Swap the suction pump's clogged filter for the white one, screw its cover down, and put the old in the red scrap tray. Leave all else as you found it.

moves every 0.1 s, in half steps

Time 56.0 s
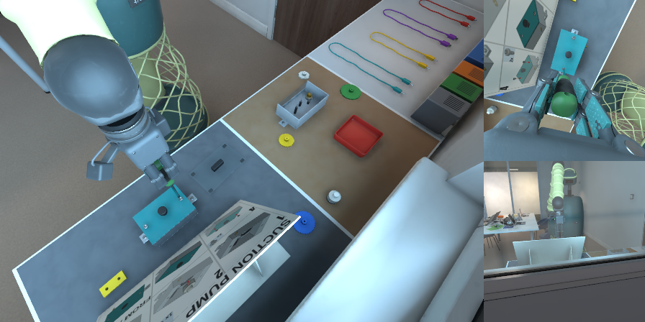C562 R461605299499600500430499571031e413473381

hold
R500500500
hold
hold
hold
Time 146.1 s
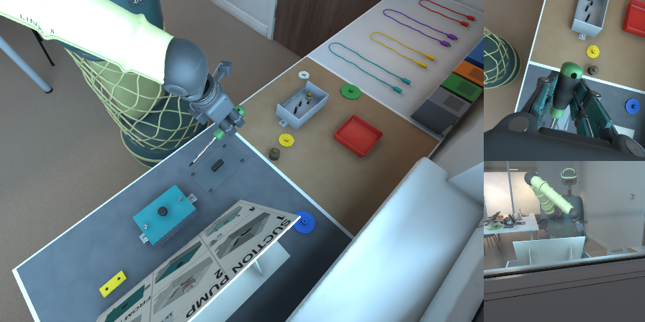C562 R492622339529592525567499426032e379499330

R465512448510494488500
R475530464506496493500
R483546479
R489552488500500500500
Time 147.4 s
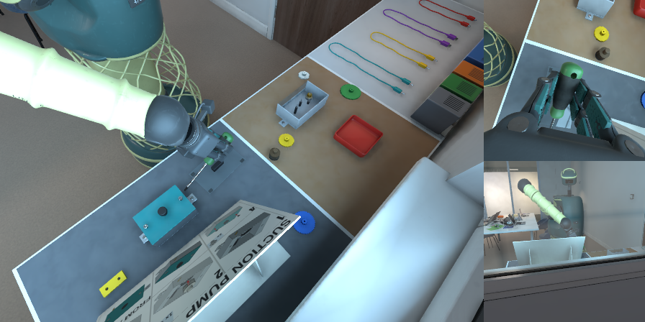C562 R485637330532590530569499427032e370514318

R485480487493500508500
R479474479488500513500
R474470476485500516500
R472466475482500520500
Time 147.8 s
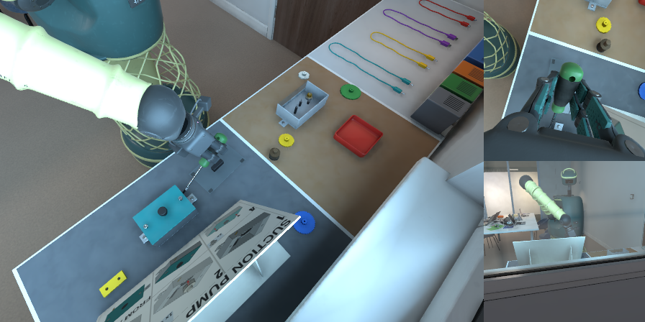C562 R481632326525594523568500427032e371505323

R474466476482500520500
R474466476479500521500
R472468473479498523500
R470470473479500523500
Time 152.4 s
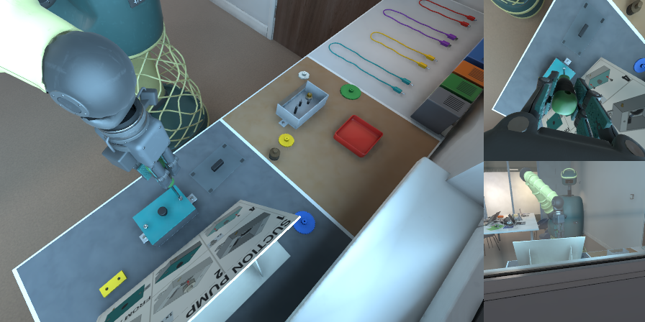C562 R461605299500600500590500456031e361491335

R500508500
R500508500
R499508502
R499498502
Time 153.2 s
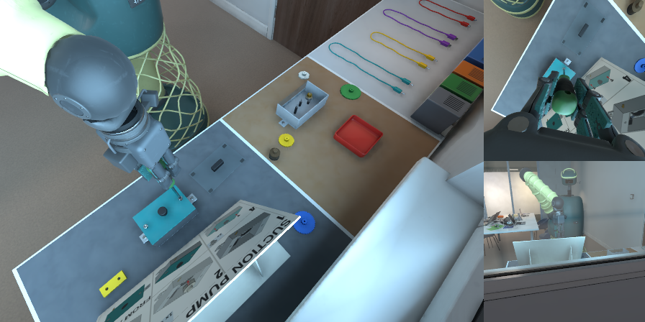C562 R461605298500600500590500456031e362491335

hold
R500500500
R500502500500504500500
R500502500500528500500
R499504502500556500500
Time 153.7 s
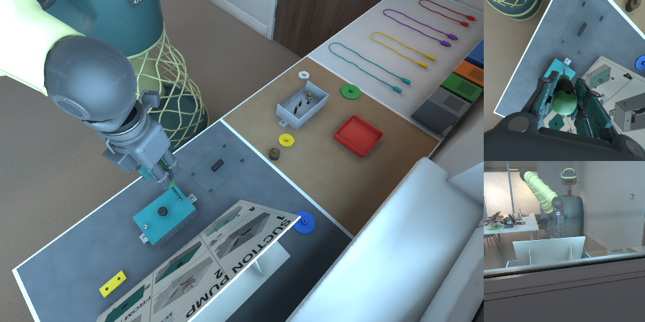C562 R461605298500600500586500449031e362490335

R501504502500580500500
R501504502499596502500
R499504502499604502500
R498504501499608502500
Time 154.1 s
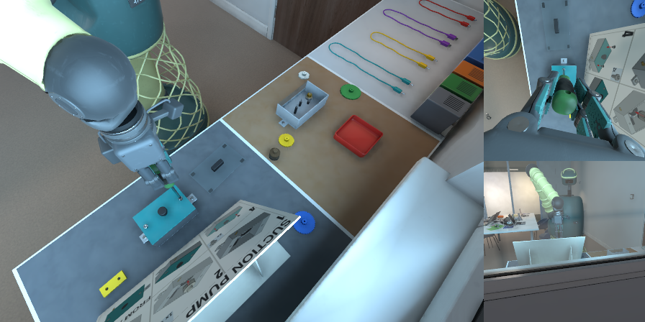C562 R461605298501600500535500406031e372482346

R498506501499608502500e564468558
R499506502499606502500
R499506502499606502500
R499506504499606502500
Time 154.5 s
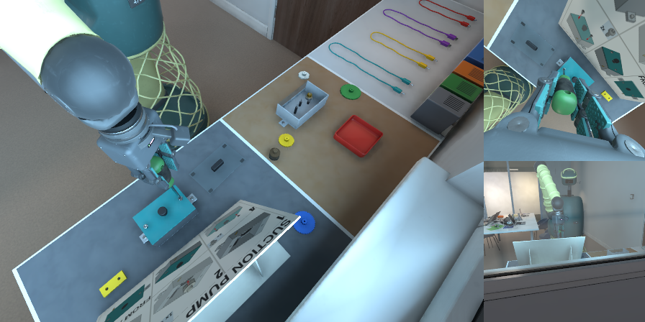C562 R461605299501600500457500410031e386475359

R499506504499606502500
R499506504499608502500
R499506502501606502500
R501508502501606502500
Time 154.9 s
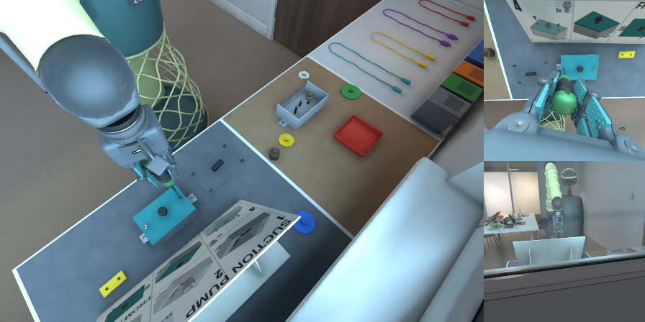C562 R461605299501600500405501467031e401472372

R501508502499608504500
R501508502499608504500
R501508502501606504500
R499508502501606504500
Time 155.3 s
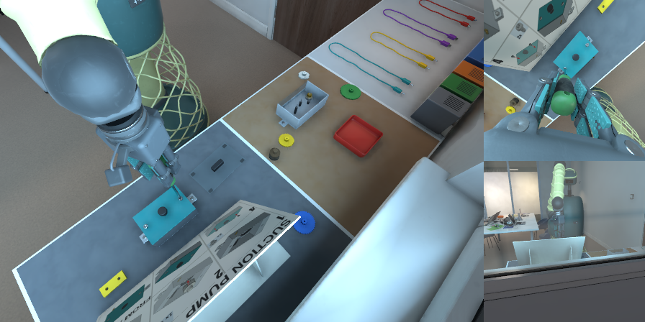C562 R461605299502600500411501545031e417474384

R499508502501606504500
R499508502501606504500
R501510502501606504500
R501510502501606502500
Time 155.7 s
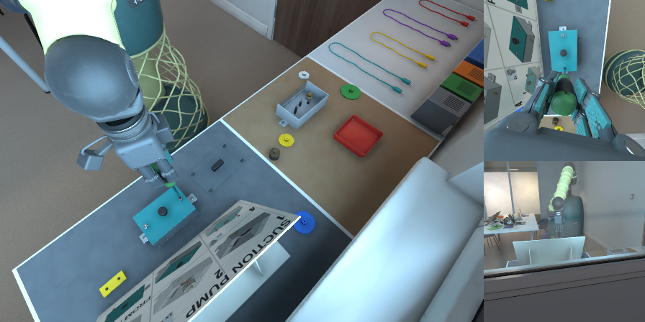C562 R461605299501600500470501595031e434481396

R499510502501600502500e556536529
R499510502501592502500e533524514
R499510502501566502500e523516507
R499510502501530502500e514512502
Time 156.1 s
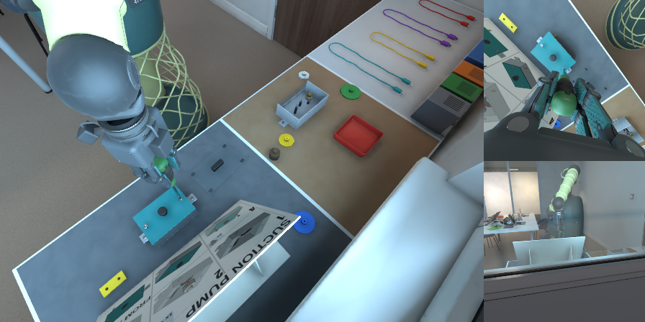C562 R462605299501600499533501594031e442485401

R499510502501508502500e509508498
R499510502e506506495
Re506506495
hold
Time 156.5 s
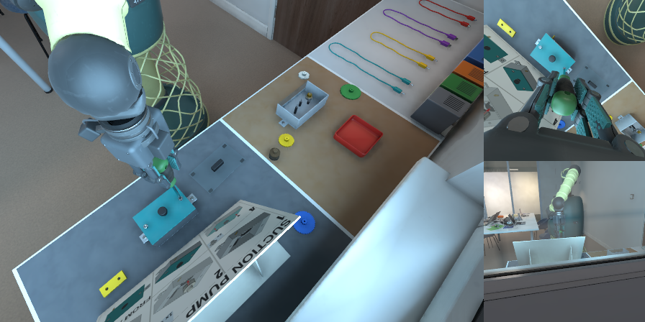C562 R462605299500600499536501593031e442486401

hold
R499504502
R499496502e488492492
R499490502502484501500e461474478
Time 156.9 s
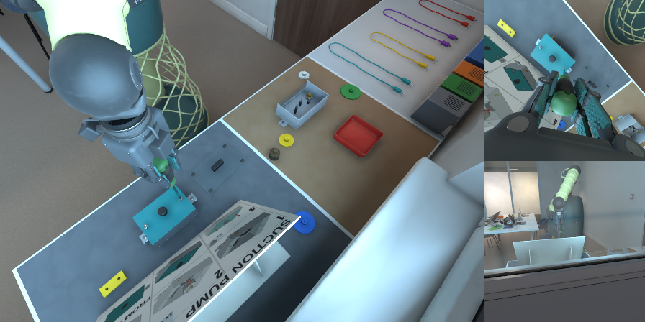C562 R462605299500600499536501593031e441485401

R499486502502456501500e448466470
R498488501502426499500
R498494501502402499500
R498496501500388500500
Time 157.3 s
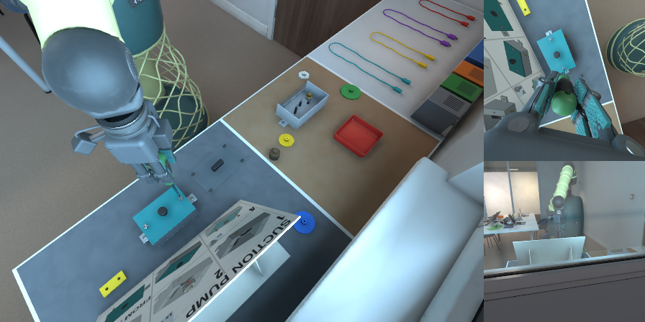C562 R461603300500600500486500599031e428478393

R498496501500386500500
R499498504500386500500
R499498502501384498500
R498498499501384498500e409486432
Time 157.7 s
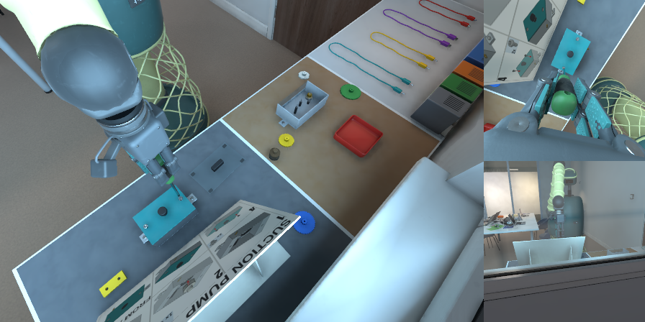C562 R461603300500600500415500552031e411472381

R496498499500386500500
R498498499500386500500
R500498500500384500500e414508429
R499498498500384500500
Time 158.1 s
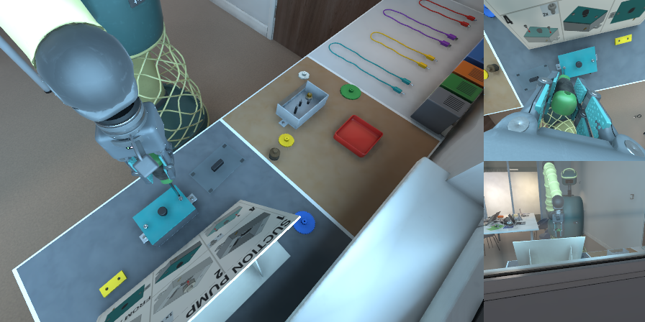C562 R461603300500600500405500468031e393472367

R497498497500386500500
R501498498500386500500
R502498501500384500500e423534428
R501498498500384500500
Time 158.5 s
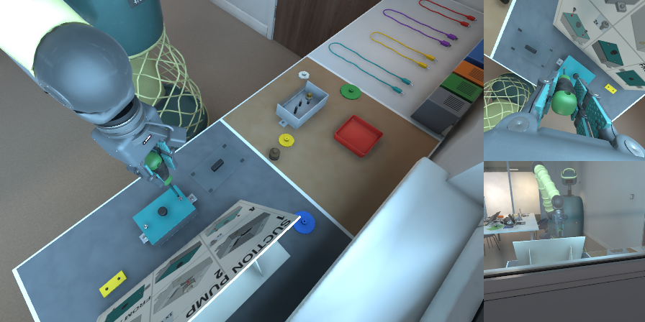C562 R460603299500600500464500407031e376478352

R501500496500386500500
R502500499500386500500
R504498501500384500500e441554437
R502498501500386500500
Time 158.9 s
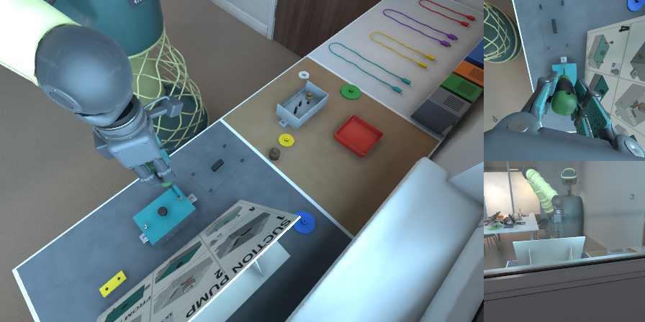C562 R461602298500600500548500412031e363488338

R502500501501390498500
R504500501501408498500
R502498501500434500500
R501498502500462500500
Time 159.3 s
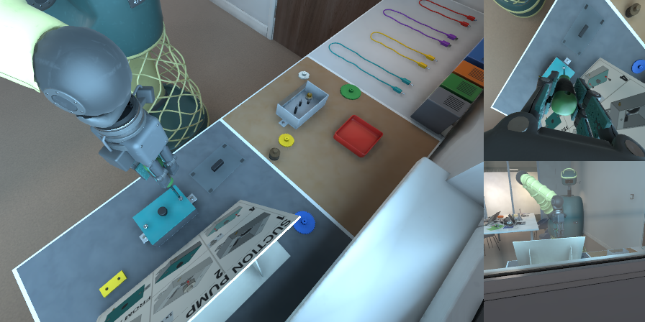C562 R461603298500600500593500463031e355497329

R501500502500484500500
R499500502
hold
hold
R500502500e497506495
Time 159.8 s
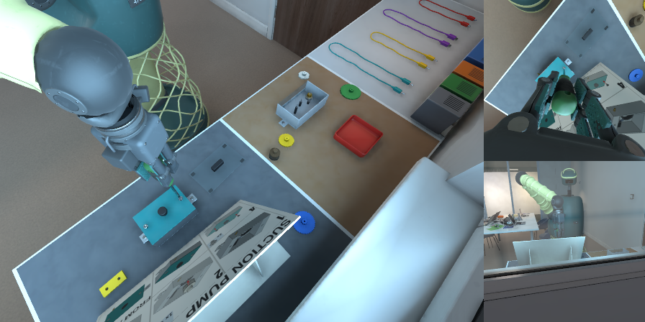C562 R461603298500600500595500469031e355498328

R498508499
R498514499
R499514502500504500500
R501508502498528499500
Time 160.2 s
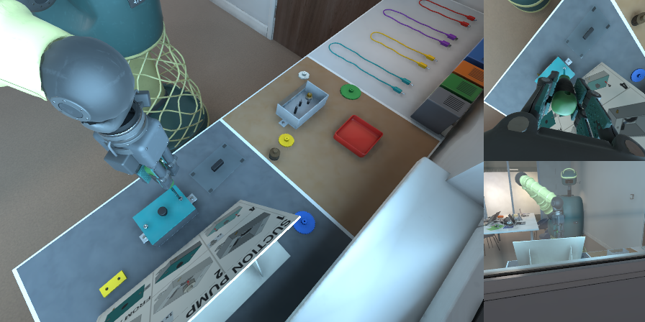C562 R461605298500600501595500468031e355499327

R499502502500556500500
R499500502500582500500
R499500502499598502500e540454543
R501500502499604502500
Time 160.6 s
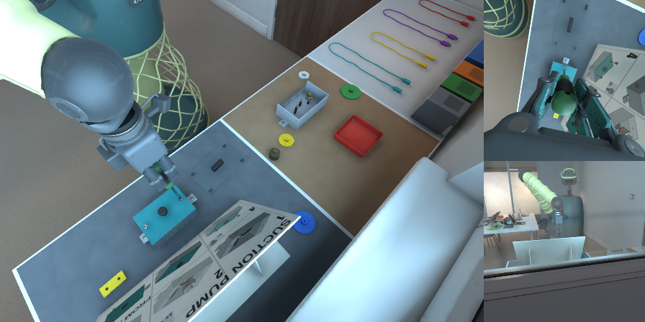C562 R461606298501600500563500422031e361491334

R499502504499606502500
R499502504499606502500
R499502502499606502500e559458557
R499502502499608502500
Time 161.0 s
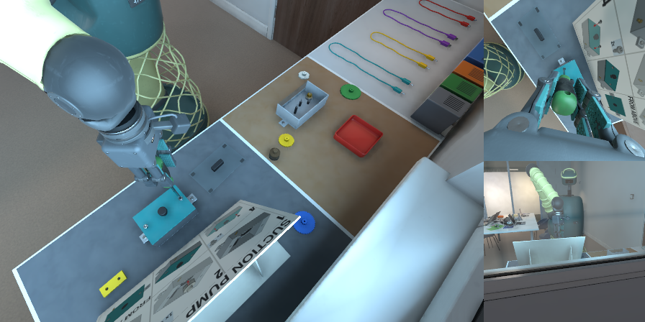C562 R460605299500600500487500401031e372481346

R499502502499608502500
R501502502499606502500
R501504502499606502500
R501504502499608502500e577480566
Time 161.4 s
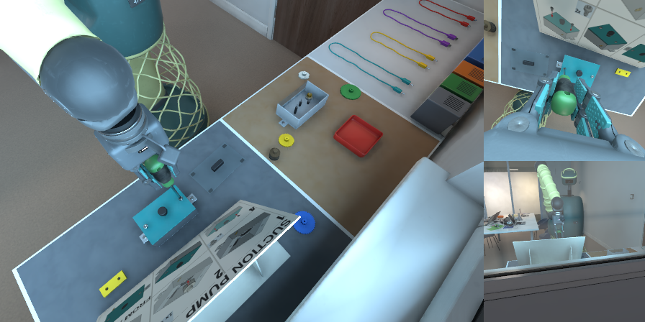C562 R460605299501600501419501441031e386475359

R499504502499608504500
R499504502499606504500
R501504502499606504500
R501504502498606506500e587502565
